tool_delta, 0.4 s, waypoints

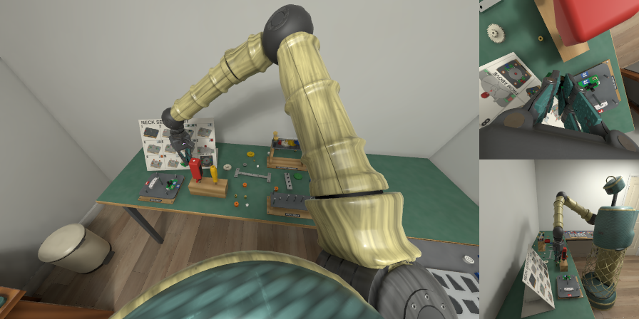R -267 560 581, 1 100 -1, -78 0 -63, 9. Base. Head -24 44. Camera 726, 0 69 72, 100 0 0

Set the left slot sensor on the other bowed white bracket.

R437622525500499442491 B500500500
